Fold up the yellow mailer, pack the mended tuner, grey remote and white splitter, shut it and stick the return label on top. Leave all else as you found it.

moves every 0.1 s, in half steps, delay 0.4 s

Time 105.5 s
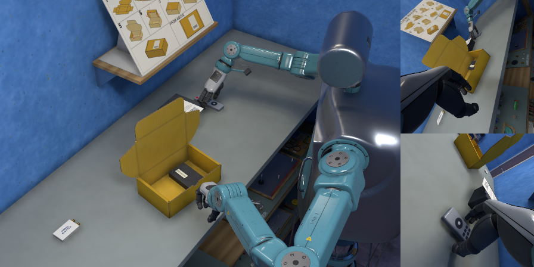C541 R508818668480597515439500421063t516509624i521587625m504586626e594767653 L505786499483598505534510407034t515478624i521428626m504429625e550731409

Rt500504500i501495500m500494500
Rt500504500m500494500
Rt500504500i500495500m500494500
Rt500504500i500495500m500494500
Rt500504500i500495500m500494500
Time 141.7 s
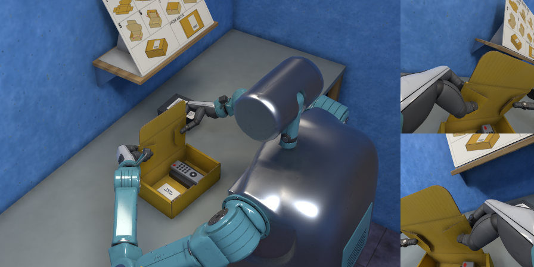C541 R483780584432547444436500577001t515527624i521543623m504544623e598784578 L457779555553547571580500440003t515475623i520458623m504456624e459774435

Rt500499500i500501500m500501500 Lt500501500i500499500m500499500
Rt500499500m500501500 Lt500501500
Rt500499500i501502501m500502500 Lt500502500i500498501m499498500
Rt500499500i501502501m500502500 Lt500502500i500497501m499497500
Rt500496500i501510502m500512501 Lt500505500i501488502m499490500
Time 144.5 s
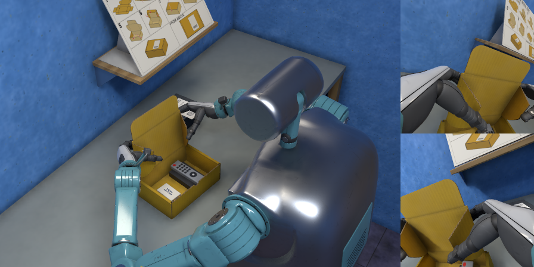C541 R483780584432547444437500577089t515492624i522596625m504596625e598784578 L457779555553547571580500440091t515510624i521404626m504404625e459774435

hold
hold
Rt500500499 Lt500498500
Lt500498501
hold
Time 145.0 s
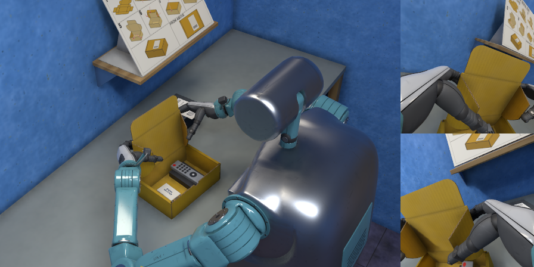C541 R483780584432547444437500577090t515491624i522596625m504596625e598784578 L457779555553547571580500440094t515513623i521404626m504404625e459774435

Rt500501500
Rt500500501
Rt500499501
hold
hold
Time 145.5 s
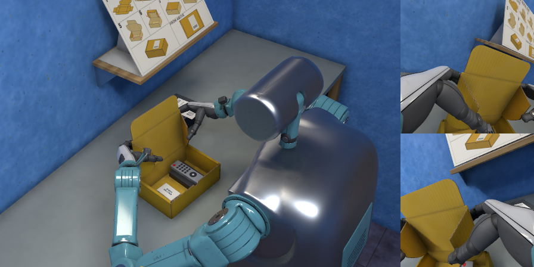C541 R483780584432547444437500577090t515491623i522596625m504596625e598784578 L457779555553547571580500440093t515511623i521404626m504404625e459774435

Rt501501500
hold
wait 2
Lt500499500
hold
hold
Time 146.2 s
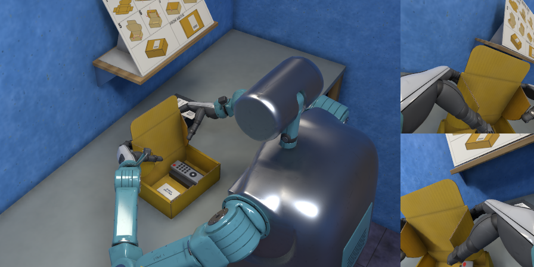C541 R483780584432547444437500577091t515490624i522596625m504596625e598784578 L457779555553547571580500440092t515511623i521404626m504404625e459774435

hold
R503500495 L505500496t500501500
R515500483 L517500489
R524500473 L528500477
R530500468 L532500469
R536500478t500502501 L521500462t500499500
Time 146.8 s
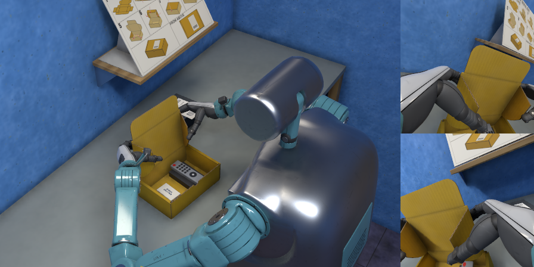C541 R483780584432547444437500577091t515490623i522596625m504596625e598784578 L457779555553547571580500440092t515510623i521404626m504404625e459774435

R546500509t500503501 L493500454t500498501
R551500541502500499500t500505501 L463500448498500501500t500497501e477468444
R552496564505500493500t500505500 L437496445492500506500t500496501e467452447
R546494573510502487500 L427494448486498509500t500495501e469450458
R537492568511502486500 L433492462485496510500t500495500e476456473
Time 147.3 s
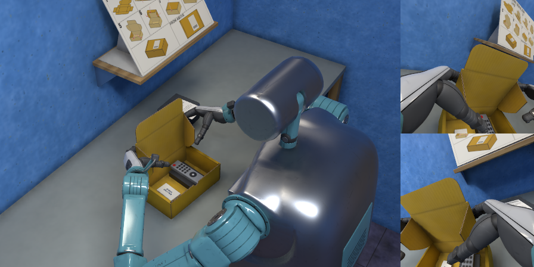C541 R490780578432547444437500578090t515491624i522596625m504596625e605784575 L463779548553547571580500440092t515511623i521404626m504404625e462777430

R526494554510502487500 L449494475488498510500t500496500
R513496528 L473498486492500506500
R503500510503500497500 L491500495
R500500500
hold
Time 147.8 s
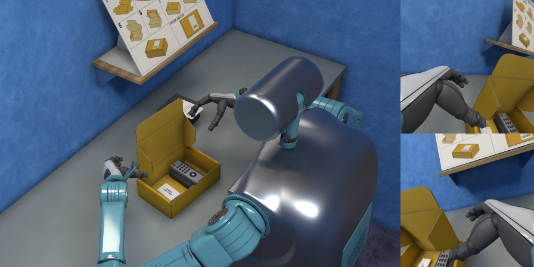C541 R502779595435556449438500578084t515497624i522596625m504596625e617772582 L447778535548556567581500442085t515504625i521404626m504404625e455767418

R501504502504500502500t500505500i500496500m500496500 L499490506501500504500t500497500i500503500m500504500
R504514515520498509500t500510500i500491500m500490500 L491460518507500515500t500491500i500509500m500510500
R507524528538494515500t500513500i500488500m500488500 L483426529511500527500t500489500i500511500m500512500
R509534536553492521500t500512500i500489500m500488500 L477400539516500536500t500489500i500511500m500512500
R509536539557492526500t500512500i500488500m500488500 L478394543519500539500t500491500i500504500m500505500
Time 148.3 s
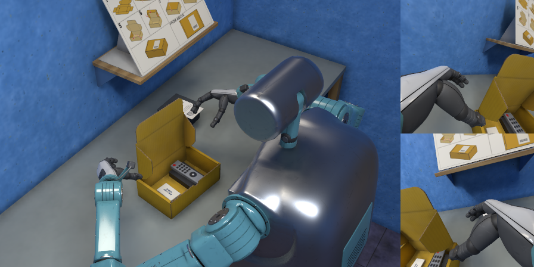C541 R503779597437559450438499578084t515497624i522596625m504596625e617769584 L445778534547559566581500442084t515503625i521404626m504404625e454764417

R508530532548492521500t500511500i500488500m500488500 L487416539515500531500t500497500i500504500m500504500
R507524528535496515500t500510500i500488500m500488500e510474515 L497442534512500524500t500497500i500503500
R506520526530498512500t500509500i500489500m500489500e496524483 L501452530511502520500t500497500i500504500m500502500
R506520523530498512500t500508500i500494500m500495500e480576447 L501454530511502520500t500501500i500501500
R507524525538494515500t500503500i500496500m500497500e455610416 L517456543510500522500t500497500i500503500m500501500
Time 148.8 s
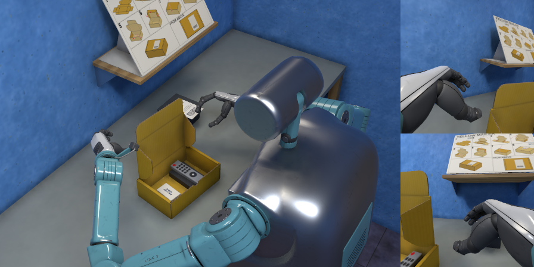C541 R504787606428563470437460566050t516514624i521579626m504579625e622769581 L439757543531561573577529443056t515489625i521417626m504418625e451761424

R508530532548492521500t500503500m500499500e423618403 L541460560511500527500t499500500i500500499m500499500
R507536538555492523500t500503499i500497499m500498499e402598415 L561464574513500528500m500499500
R509540539557492523500t500511498i499493498m500495499 L572470583514500527500t500501500i500499500
R507540538556492521500t500502500i500499500m500499500 L578478583514500527500
R507532531548494518500t500499501i500503501m500501501 L569484573510500522500e536516576
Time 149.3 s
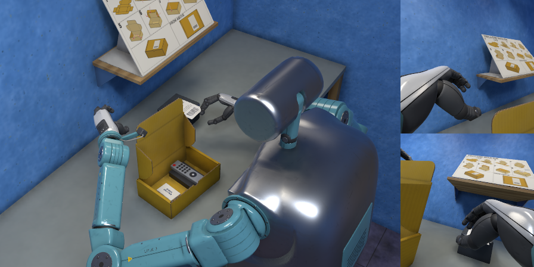C541 R506792613421559486442434547027t516525624i521567626m504567625e619780573 L441744553519559578568549446051t515486625i521421626m504420625e449759434

R506524523534496513500 L551488554508500516500
R503512513519498508500 L527492527505500509500
hold
hold
hold
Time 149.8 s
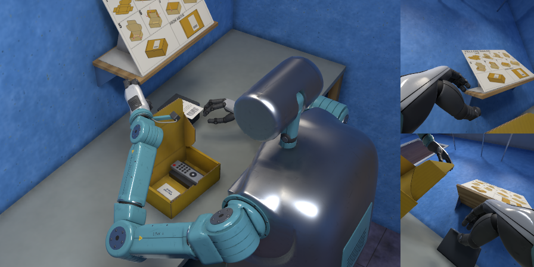C541 R508801624410544505456410508021t515529624i521565625m504566625e596795561 L458738573506554584554569452052t515487625i521420625m504419625e457764456

hold
L502504499
L508514491
L515526483
L522526477503502503500
L527520473505502506500
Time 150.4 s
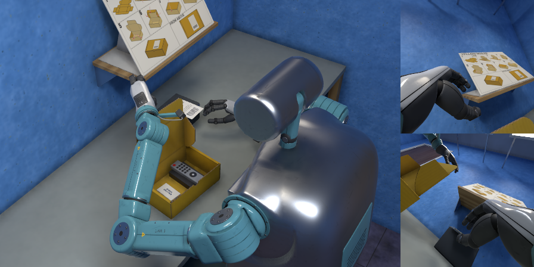C541 R508802625409542506458409503023t515528625i521566626m504566626e593795562 L460737575505553585553571453052t515487625i521420625m504419625e459765460

L532514469509500508500
L534512469510500510500
L538520467510500512500
L539532466513500516500e537550463
L539544468514500517500t498507500e547556457
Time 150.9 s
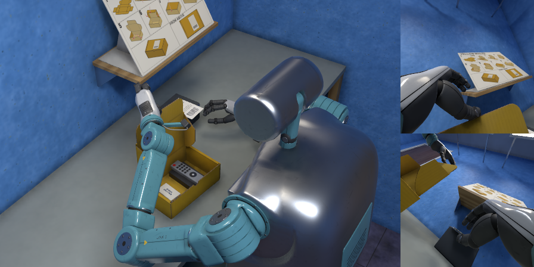C541 R508802625409542506458409503023t515528625i521566626m504566626e593795562 L465742571505551586551573454052t515486625i521420625m504419625e462771456

L534556475513500516500t497512500e556556457
L523570487509500511500t495518501
L510580497500498503500t493526502
L493576513483498485500t492532503
L482548520471500467500t493524500
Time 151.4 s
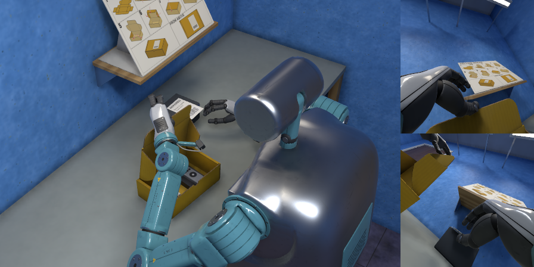C541 R508802624409542506458409503023t515528625i521566626m504566626e593795562 L475745561499541591541583463039t518474623i521420625m504419625e470783447

L475532523455500451500
L472526526445500442500t496509499
L473522524442500439500t496504499e437424556
L478522518442500439500t497500499
L483524514442500439500t497496500
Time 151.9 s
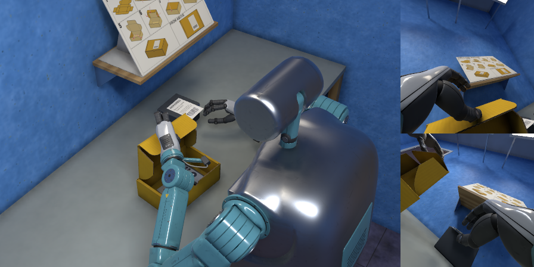C541 R508802625409542506458409503023t515528625i521566626m504566626e593795562 L477760561502546589547578458058t515493624i521420625m504419625e475788443

L487526513442502439500t497494500
L495530507442502439500t497492500
L506534495449500446500t497491500
L527536476478500479500t498491500
L546540458513500516500t498492500
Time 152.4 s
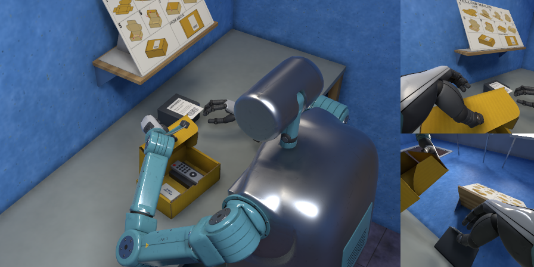C541 R508802625409542506458409503023t515528625i521566626m504566626e593795562 L472767565537573557574514434064t514499624i521420625m504419625e462771457

L557548446538500544500t499492500
L558556445552500558500t498493500
L555562450558500561500t500494500i500503500m500502500
L547566459556502560500t500488499i500507499m500505499
L539562468550502552500t500483499i500511499m500508499e580570399
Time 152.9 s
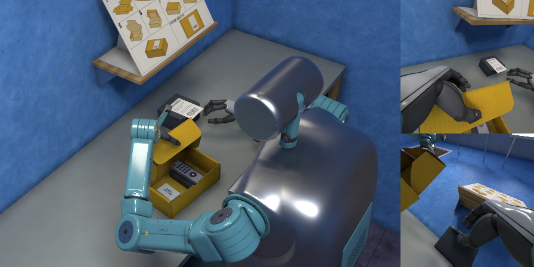C541 R508802625409542506458409503023t515528625i521566626m504566626e593795562 L477775560559572537572474436056t514490624i521420625m504419625e462768461

L531556475541502544500t500486499i500507499
R500502500 L521536485524502527500t499490499i500503499m500505499
Lt499495500i500501500
Lt499498499i500499500m500504499
Lt499500500i500498501m500503500
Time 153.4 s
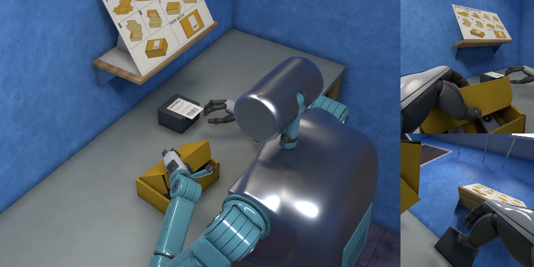C541 R508802625409542506458409503023t515528625i521566626m504566626e593795562 L487790550522568570569540440051t515487624i521424625m504418625e477790434

Lt499500500i500498500
hold
Lt500499500
Lt500499500i500499500m500502500
L501500502496500495500
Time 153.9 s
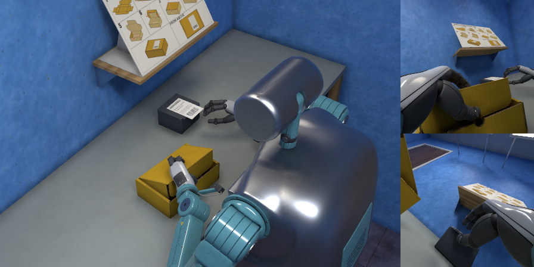C541 R508802625409542506458409503023t515528625i521566626m504566626e593795562 L489794549514563577563554444051t515486624i521424625m504418625e484794428

L502502499482500481500t500499500
L503504497471500467500t500497500i500501500m500503499
L504508499463500461500t500493500i500503500m500506499
L503510500462502459500t501499500i500498500m499503500e453470541
L500506500463502461500m499503500e458468540
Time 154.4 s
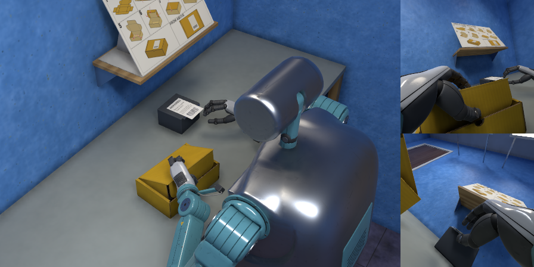C541 R508802624409542506458409503023t515528625i521566626m504566626e593795562 L490794548515563576563553443054t514489624i521422625m504418626e484794428

L498508501465500464500
L497508503471500467500t500501500m499503500
L498508504477500475500
L498506501487500487500m500503500
hold
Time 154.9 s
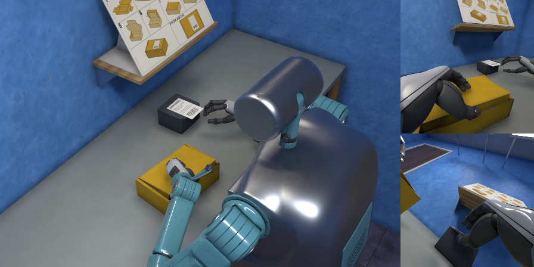C541 R508802625409542506458409503023t515528625i521566626m504566626e593795562 L491796547539574555574511433051t515486624i521421625m504418626e473787437

hold
R482500512
R463500525
R459500526 Lm500499500
R468500521
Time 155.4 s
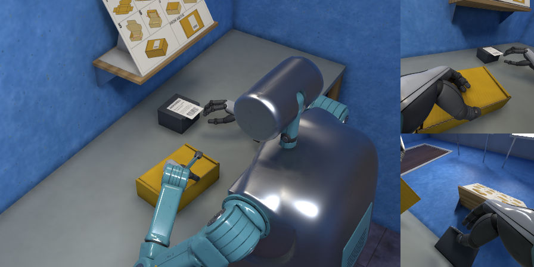C541 R508802625409542506458409503023t515528625i521566626m504566626e593795562 L491797547552574543574486434051t515487624i521420625m504421625e470784442

R475500517 Lm500498500
R479500515
R486500509
Lm500499500
R498500501
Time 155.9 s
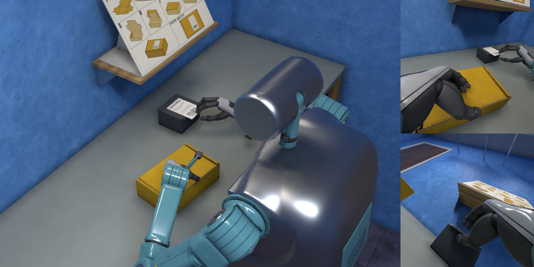C541 R500802629409542506458409503023t515528625i521566626m504566626e585792567 L491797547552574543574487434051t515487624i521420625m504421625e470784442

hold
hold
Rt500504500i500496500m500497500
Rt500506500i500494500m500494500
Ri500494500
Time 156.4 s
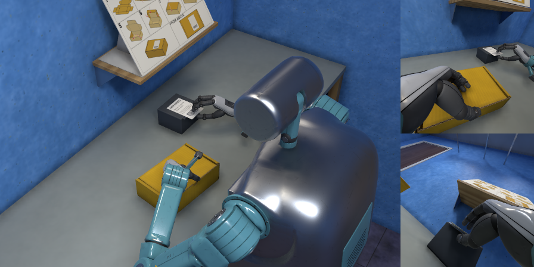C541 R497802631409542506458409503023t515528625i521566626m504566626e582791569 L491797547552574543574487434052t515487624i521420625m504420625e470784442

Rt500505500i500494500m500494500
Rt500505500i500494500m500494500
Rt500505500i500494500m500494500
Rt499505500i500493500m500494500
Rt499505500i500494500m500494500
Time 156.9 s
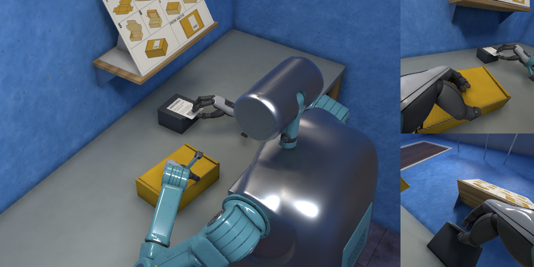C541 R497802631409542506458409503013t516533625i521561626m504561626e582791569 L491797547552574543574487434052t515487624i521420625m504420625e470784442

Rt500503499i500497499m500499499
Rt500506498i499496498m500498499
Rt501510496i499495497m500498498
Rt501513495i499494497m500497498
Ri500495497
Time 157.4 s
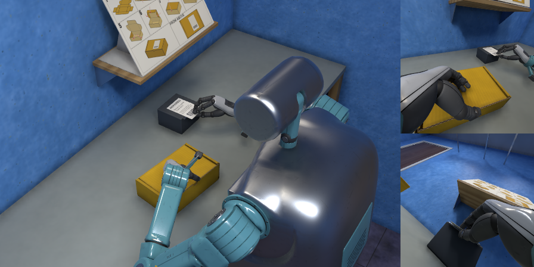C541 R497802631409542506458409503001t515538625i522554627m504554626e582791569 L491797547552574543574487434052t515487624i521420625m504420625e470784442

Ri500495497
Ri500495497e513498507
Ri499495497e522494511
R503500500t501511496i499495497 L500496500t500503500i500497500m500497500
R502488499 L499470498t500508500i500491500m500491500
